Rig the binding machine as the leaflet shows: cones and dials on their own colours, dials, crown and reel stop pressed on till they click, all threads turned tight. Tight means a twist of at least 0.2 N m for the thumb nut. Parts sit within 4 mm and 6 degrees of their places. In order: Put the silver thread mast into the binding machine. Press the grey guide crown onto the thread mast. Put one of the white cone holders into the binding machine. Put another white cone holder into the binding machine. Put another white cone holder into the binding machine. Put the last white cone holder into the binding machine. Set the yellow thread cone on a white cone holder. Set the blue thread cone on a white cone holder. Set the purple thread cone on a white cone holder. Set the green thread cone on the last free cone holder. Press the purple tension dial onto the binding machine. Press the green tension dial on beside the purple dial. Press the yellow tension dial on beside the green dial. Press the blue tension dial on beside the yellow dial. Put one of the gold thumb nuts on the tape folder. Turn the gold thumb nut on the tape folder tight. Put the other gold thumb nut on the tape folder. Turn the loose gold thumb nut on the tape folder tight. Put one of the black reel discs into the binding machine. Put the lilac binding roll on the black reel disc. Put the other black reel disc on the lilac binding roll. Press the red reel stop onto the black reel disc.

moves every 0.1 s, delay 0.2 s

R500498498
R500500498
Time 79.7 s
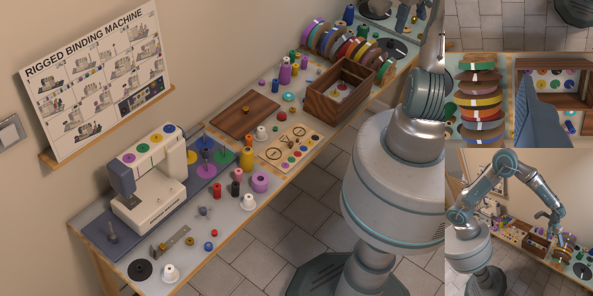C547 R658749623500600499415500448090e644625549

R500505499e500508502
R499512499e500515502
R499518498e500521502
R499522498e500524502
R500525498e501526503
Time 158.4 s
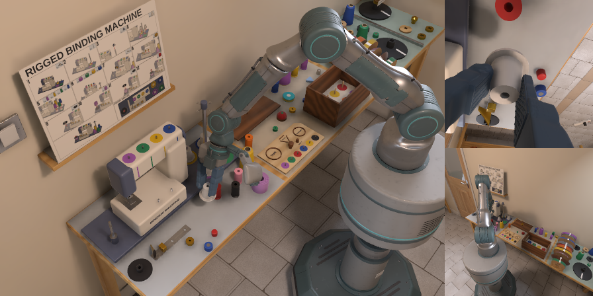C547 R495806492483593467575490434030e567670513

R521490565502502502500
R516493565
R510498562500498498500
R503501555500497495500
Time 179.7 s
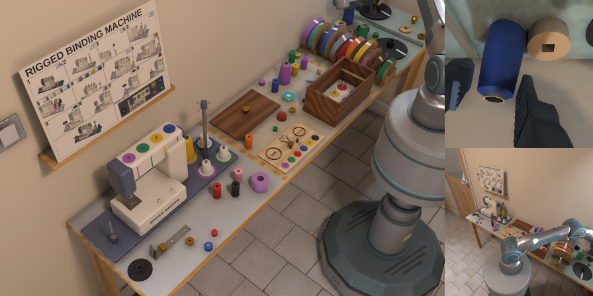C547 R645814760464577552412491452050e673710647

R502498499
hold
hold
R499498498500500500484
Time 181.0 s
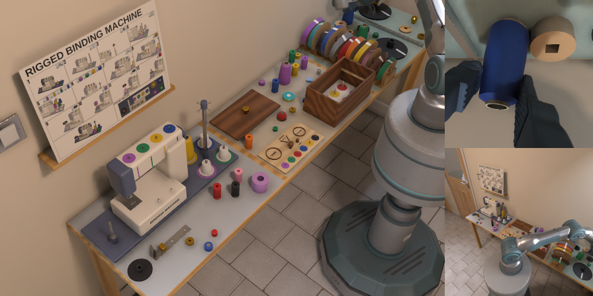C547 R645814762464577553412491453041e673712648

R491465485501495499500
R484459476501492499500
R476457465500489500500
R470458458499487501500
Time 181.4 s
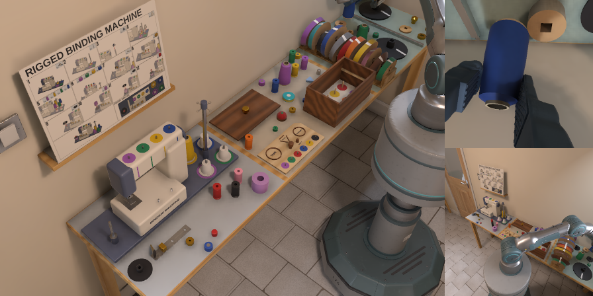C547 R643803759462576552415494448041e672703645

R467461454498486501500
R465462452499485500500
R465464451499484500500
R464465450500484500500
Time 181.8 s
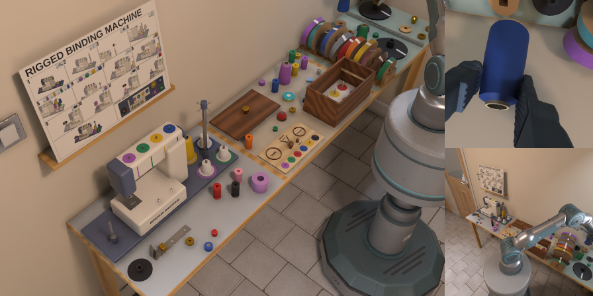C547 R631786742453576544425493434041e670685636

R463470450500485500500
R461474448499485500500
R460483446499484500500
R459490445499484500500
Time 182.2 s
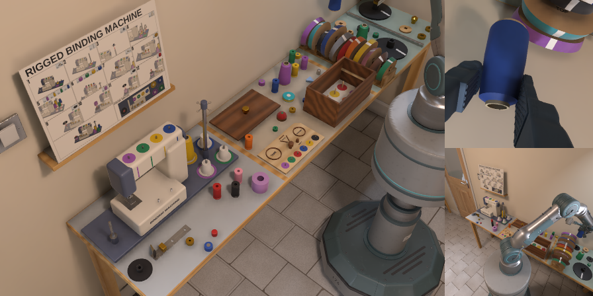C547 R616773723445576534441494420041e666671624

R458497444498484501500
R458501444498484501500
R459504444499484500500
R459505444499484500500
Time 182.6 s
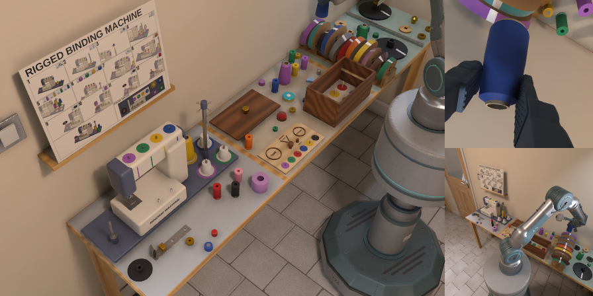C547 R599770701439577520459492409041e661663615

R459505444499485500500
R459505444499485500500
R460505444499485500500
R460505445499484501500
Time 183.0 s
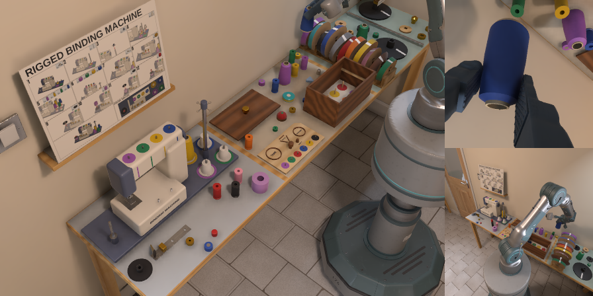C547 R582773678436577506480492402041e654660609

R460505446499484501500
R460505446500485500500
R461506445500485500500
R461506445500485500500
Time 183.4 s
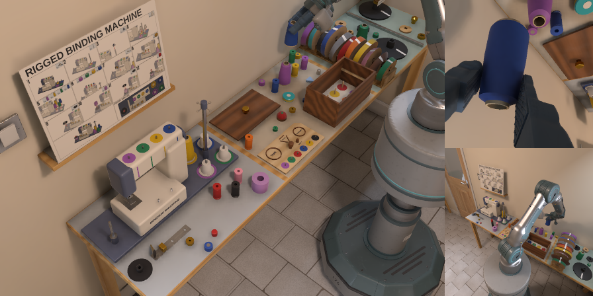C547 R566775656436577492502491400041e645659604

R461506446499485501500
R461506447499485501500
R461506447500485501500
R461505447500485500500
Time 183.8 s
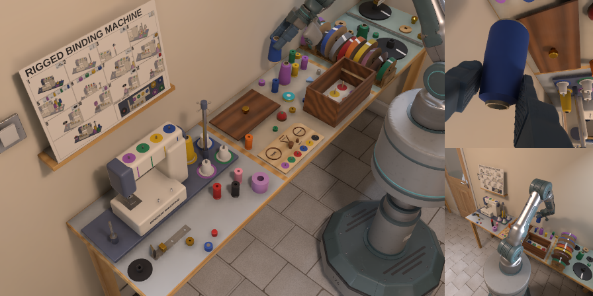C547 R549778634440577479523491403041e635661599

R461505447500485500500
R461505447499485501500
R462506447499485501500
R462506447500486501500
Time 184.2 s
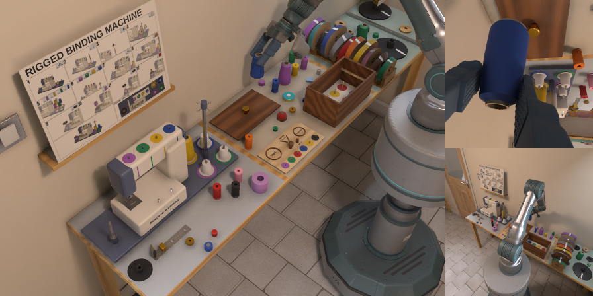C547 R532781612446577466543491410041e624665593

R462506448500486501500
R462506448500485501500
R462506448499485501500
R462506448499486501500
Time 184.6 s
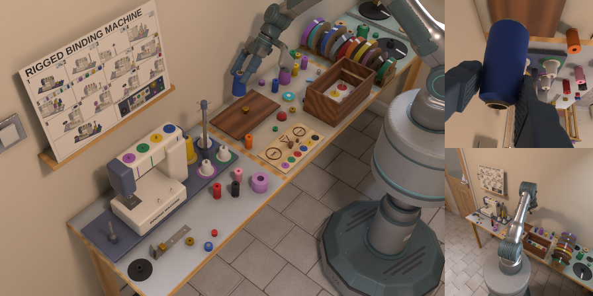C547 R516785591454577455561491421041e612671586

R462506449499486501500
R463507450500486501500
R466508454500487501500
R471508461500489501500
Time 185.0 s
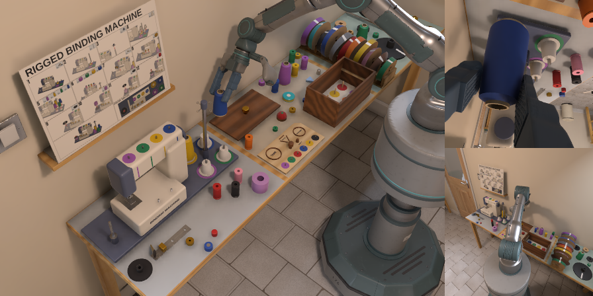C547 R500788569465576446576490436041e599683579

R480506473500493501500
R489504484500496501500
R496500493
R500499498
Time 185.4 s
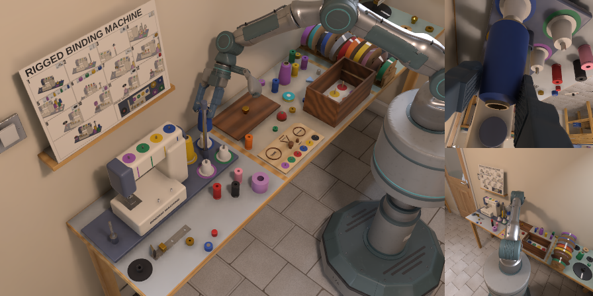C547 R488792555473577442585490448041e588697572

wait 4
R502498500
R503498501
hold
hold
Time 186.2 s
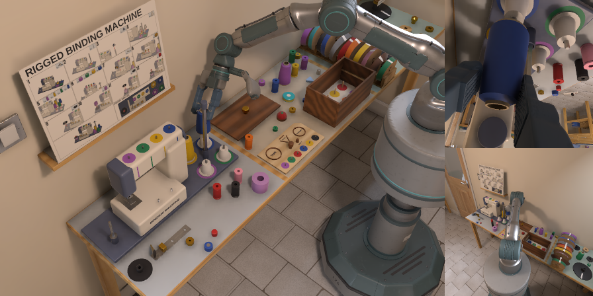C547 R488793554473577442585491448041e588698572

R502498500
hold
R502499500
R502504500499500499500
R502510500
R502514500
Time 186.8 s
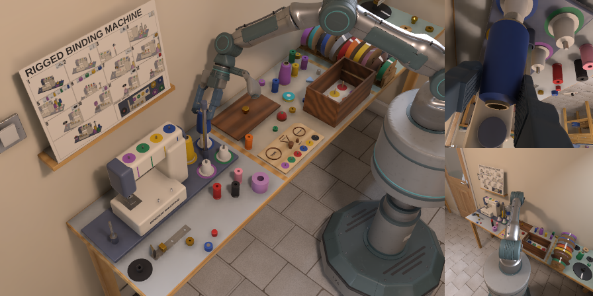C547 R488793554473577442585491448041e588698572

R501517500
R502524499500500500500
R501528499
R501525500
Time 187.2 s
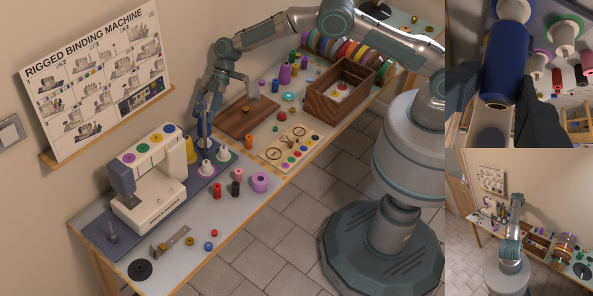C547 R488800555473576441585489448041e586704573

R502517500
R502507500
hold
hold
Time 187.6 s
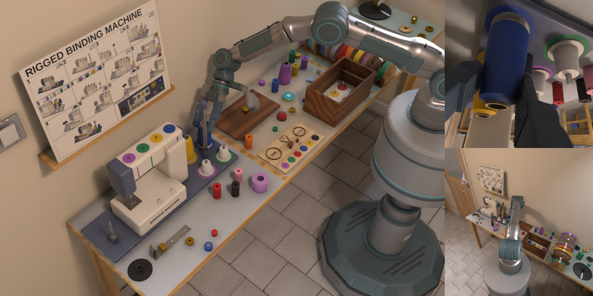C547 R488809554474576441585489448041e584709573

R502499500500500500510
R502499500500500500509
hold
hold
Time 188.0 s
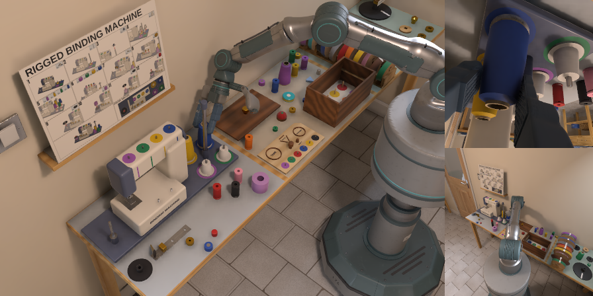C547 R489810554473576441585489448042e584709573

R502496500
R506492503
R510487507
R515483514501500499500
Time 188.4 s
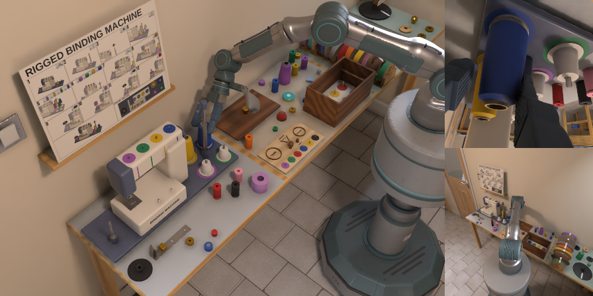C547 R489809555474576441585489448050e584709573

R521482522503501497500
R530483534507502495500
R537487543510502492500
R542491550512503490500
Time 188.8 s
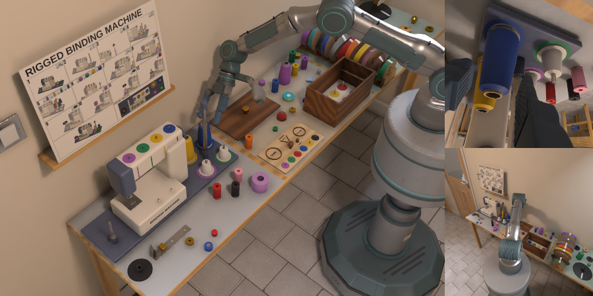C547 R495803562475579443584488447050e588701575

R544496552513503488500
R545498553514503487500
R545500554515504487500
R545500554515504487500
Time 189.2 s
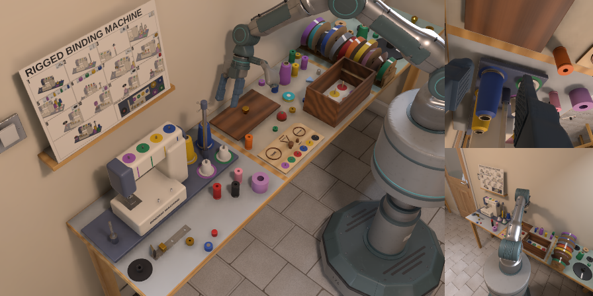C547 R512801582484589458580486441050e595689580

R545500554515503487500
R545499554515503487500
R546500554515504487500
R546499554516504487500
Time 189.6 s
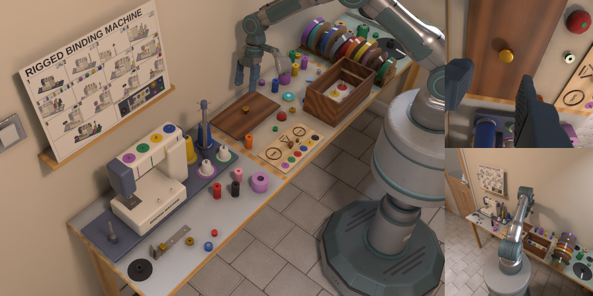C547 R530801604499597477574485434050e601683585

R545499554516503487500
R545498554515503487500
R544498552514504487500
R540498547513503488500
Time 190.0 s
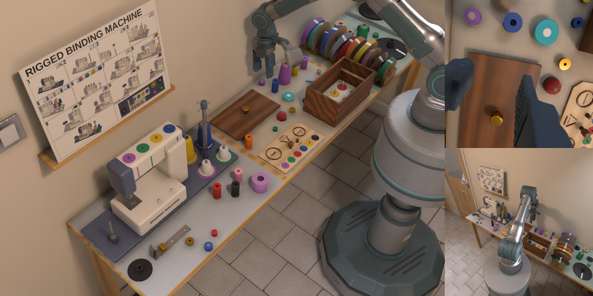C547 R548801626515599497568487428050e605680590

R533499538512503490500
R523499526509502493500
R514499516505501496500
R507499507502500498500
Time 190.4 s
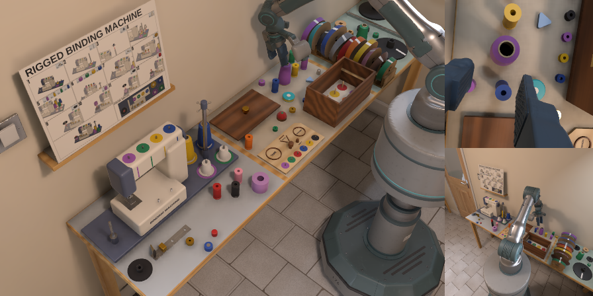C547 R563801644530595511562490423050e608681594

hold
hold
hold
hold
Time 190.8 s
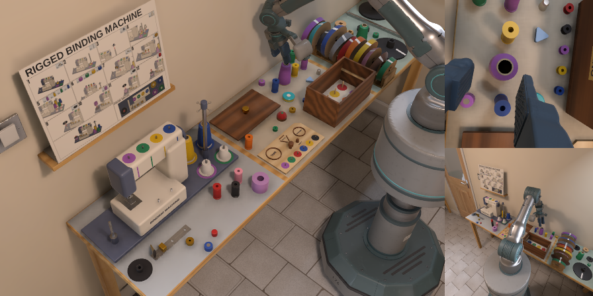C547 R566801646532594514562490422050e608682596

R503503501
R505508502
R508516503501500500500
R509521503
R510524503
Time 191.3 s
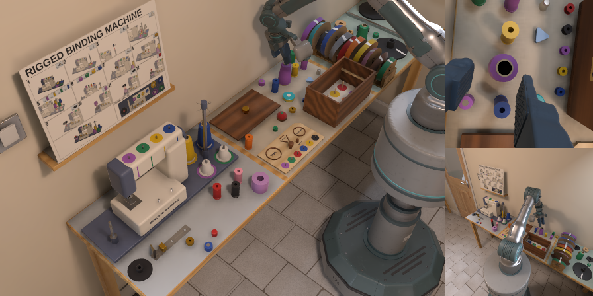C547 R566803647532594514562490422050e608682596

R509522504500500500500
R508517503
R506512502
R503505501
